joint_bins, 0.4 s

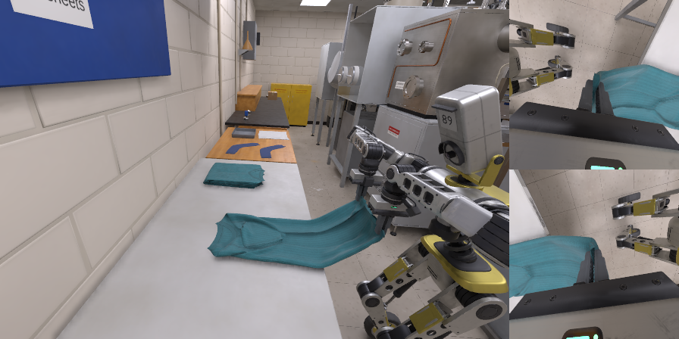R joints 115 39 -91 123 -67 92 -5, 322 -111 1016, 2 0 -100, -100 2 -2, 4. L joints 118 37 -95 122 -66 89 -7, 327 100 1017, 3 0 -100, 100 -2 3, 8. Torso joints 354. Base. Camera 735 748 1501, 3 -91 -41, -100 -5 4

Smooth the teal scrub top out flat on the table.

132 121 134 92 136 145 103 0 131 119 134 89 138 147 103 14 128 128 128 128
